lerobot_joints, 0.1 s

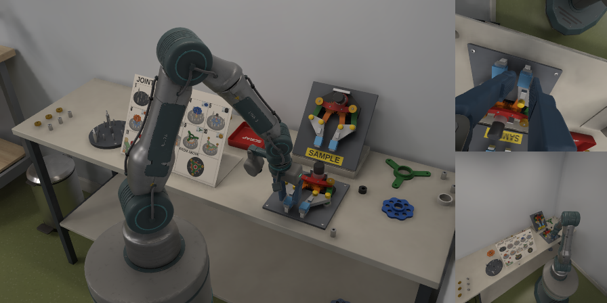R joints 27 15 132 19 23 -54, 423 -164 912, 21 4 -98, -18 98 0, 29. Torso joints 143. Base. Camera -506 -816 1911, 59 56 -59, 66 -75 -5
{"j1.pos": 27.0, "j2.pos": 15.2, "j3.pos": 132.3, "j4.pos": 18.8, "j5.pos": 23.4, "j6.pos": -54.0, "grip.pos": 32, "t1.pos": 143.4, "forward.pos": 0.0, "left.pos": 0.0, "turn_left.pos": 0.0}

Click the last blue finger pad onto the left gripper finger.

{"j1.pos": 27.0, "j2.pos": 10.7, "j3.pos": 129.9, "j4.pos": 14.8, "j5.pos": 30.2, "j6.pos": -49.6, "grip.pos": 55, "t1.pos": 143.4, "forward.pos": 0.0, "left.pos": 0.1, "turn_left.pos": 0.0}
